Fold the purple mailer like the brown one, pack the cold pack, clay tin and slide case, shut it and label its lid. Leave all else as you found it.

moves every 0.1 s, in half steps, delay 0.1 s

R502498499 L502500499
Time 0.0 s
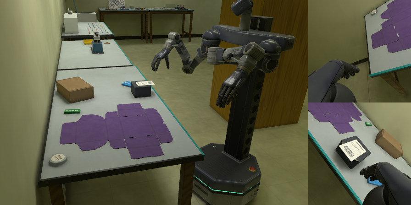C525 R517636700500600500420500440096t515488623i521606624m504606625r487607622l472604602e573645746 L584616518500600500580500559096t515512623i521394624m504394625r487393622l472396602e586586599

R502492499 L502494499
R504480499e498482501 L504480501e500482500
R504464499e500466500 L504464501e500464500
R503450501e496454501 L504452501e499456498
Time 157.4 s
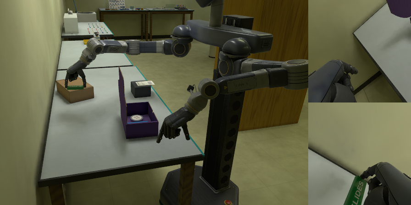C525 R398626582499600500401499483054t515501625i515596626m507545563r490542556l478542551e471588650 L522635466500600500598500521071t515512623i515395624m507457574r490459566l479460559e625568467

R574418483499490498500e502460512
R574418483499492498500 L500500500
R578418482501490497500
R580416481502490499500
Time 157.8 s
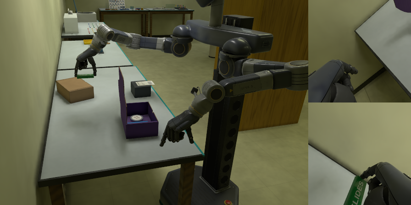C525 R416606577500600500403500476054t515501625i515596626m507545563r490542556l478542551e472580654 L525635461500600500598500521071t515512623i515395624m507457574r490459566l479460559e628569468

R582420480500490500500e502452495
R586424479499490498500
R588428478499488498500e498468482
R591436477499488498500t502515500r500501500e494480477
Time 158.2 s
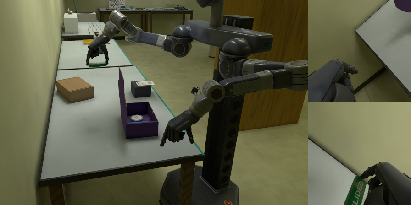C525 R434589573500600500405500468054t515501625i515596626m507545563r490542556l478542551e472570653 L525635461500600500598500521071t515512623i515395624m507457574r490459566l479460559e628569468

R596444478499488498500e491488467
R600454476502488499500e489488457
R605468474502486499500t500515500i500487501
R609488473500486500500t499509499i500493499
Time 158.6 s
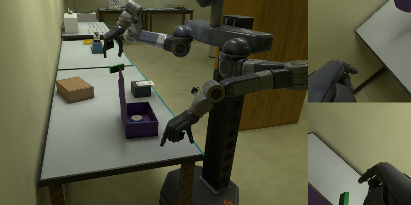C525 R454578567499600500408499460034t517514625i516583628m507545563r490543556l478542551e471567646 L525635461500600500598500521071t515512623i515395624m507457574r490459566l479460559e628569468

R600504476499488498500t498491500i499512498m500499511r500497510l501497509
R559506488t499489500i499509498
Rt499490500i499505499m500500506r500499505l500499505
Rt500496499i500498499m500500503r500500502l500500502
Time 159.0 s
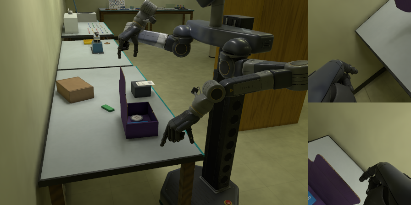C525 R471578562500600500411500454043t515509625i515590626m507543573r490540565l479539558e470564639 L525635461500600500598500521071t515512623i515395624m507457574r490459566l479460559e628569468

R499500504t500496500i500501500r500500501
R477516519500484500500e504520543
R439540538500462500500t500498500i500501500e512554585
R419558553500448500500t500496500i500503500e518590595
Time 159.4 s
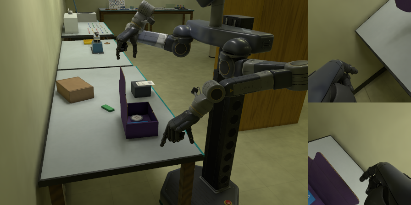C525 R467581564500600501416500446047t515504625i515590626m507543574r490540566l479539559e470566643 L525635460500600500598500521071t515512623i515395624m507457574r490459566l479460559e627569468

R418566558498440501500e524610581
R430570556498434501500t500495500i500505500e528606556
R442574552500428500500e528596537
R456578549501426502500t500495500i500505500e527582523
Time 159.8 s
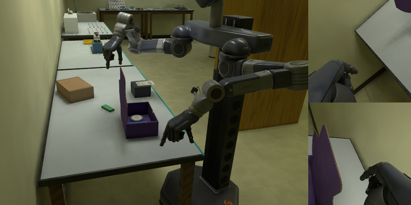C525 R450595577501600500449500414053t515500625i515593626m507543574r490540566l479539559e475587660 L525634461500600500598500521071t515512623i515395624m507457574r490459566l479460559e628569468

R468582547499424503500t500497500i500503500e522572509
R475580545499424503500t500494500i500505500e514550497
R481580543501424502500t500497500i500503500
R483578542501424502500t500495499i500505499
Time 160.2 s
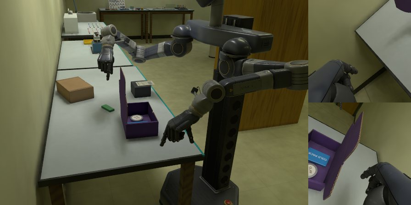C525 R444611585501600499496499400060t515495625i515598626m507543574r490540566l479539559e480602663 L525635461500600500598500521071t515512623i515395624m507457574r490459566l479460559e628569468

R482580540501424502500t500498499i500502499
R478580541501424502500t500495499i500505499e483490476
R473580543501426502500i501504499e476466479
R478574533501448502500e482470485
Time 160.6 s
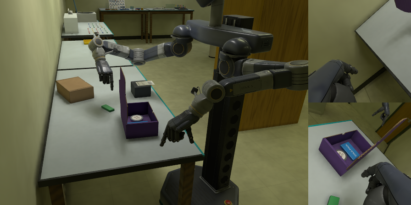C525 R439632595501600500557499418069t515490623i515604624m507543574r490540566l479539559e479605658 L525635461500600500598500521071t515512623i515395624m507457574r490459566l479460559e628569468

R490572514501478502500e495498491
R499572504e505520496
R503572501e509530495
R501550502
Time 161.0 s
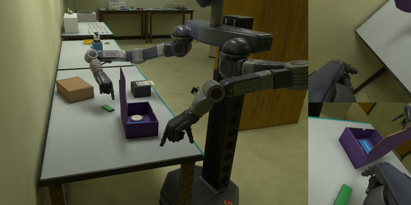C525 R436648598500600500570500428071t515488623i516606624m507543574r490540566l479539559e477604656 L525635461500600500598500521071t515512623i515395624m507457574r490459566l479460559e628569468

R502520499
hold
hold
hold
hold
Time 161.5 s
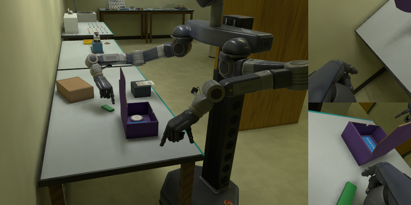C525 R436653598500600500570500428071t515488623i516606624m507543574r490540566l479539559e478607656 L525635461500600500598500521071t515512623i515395624m507457574r490459566l479460559e628569468

R501518502
R502538499500498500500
R504544499
R502538499
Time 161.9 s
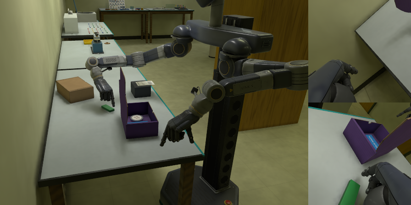C525 R436658598500600500570500429071t515488623i516606624m507543574r490540566l479539559e478609655 L525635461500600500598500521071t515512623i515395624m507457574r490459566l479460559e628569468

R503534501
R503528501
R501516502
hold
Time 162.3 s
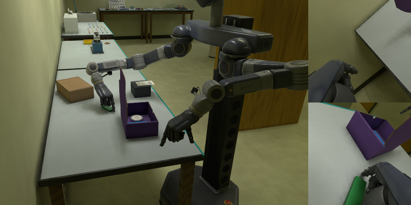C525 R437665598500600500570500429071t515488623i516606624m507543574r490540566l479539559e479612654 L525635461500600500598500521071t515512623i515395624m507457574r490459566l479460559e628569468

hold
R503498501t500508501i499496501
Rt500516501i499489501
Rt500515501i500489501
Rt500511500i500487500
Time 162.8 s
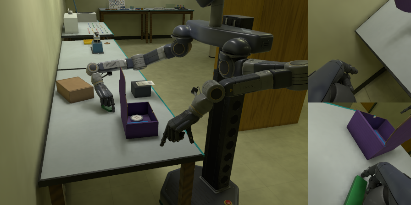C525 R436665598500600500570500429061t515496624i515600625m507543574r490540566l479539559e479612653 L525635461500600500598500521071t515512623i515395624m507457574r490459566l479460559e628569468

Rt500502501i500495502
Rt500508501i500490502m500500497r500501498l500500498
Rt501515501i501485502r500500497l501500497
Ri501486502m500500497
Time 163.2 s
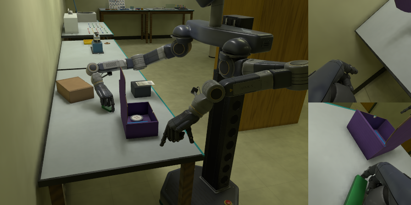C525 R436665598500600500570500429055t515499624i515596626m507543574r490540565l479539559e479612653 L525635461500600500598500521071t515512623i515395624m507457574r490459566l479460559e628569468

R503496501t501517501i501486501m500500497r500500497l501501497
R503476501m500500497r500500497e495486504
R501452502m500500497l500500498e492476507
R501428502t500515500i500485501m500500497r500500497l500500498e490470508
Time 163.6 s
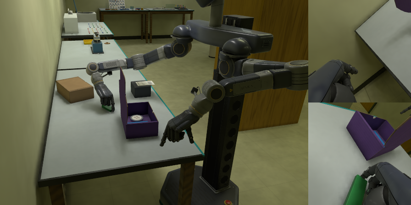C525 R437664598500600500570500429054t515501625i515595626m507543569r490540561l479540555e479611654 L525635461500600500598500521071t515512623i515395624m507457574r490459566l479460559e628569468

R502412499e487466506
R502404499m500500497r500501497l500501498e487460505
R503412501e488464502
R503446501e492474501
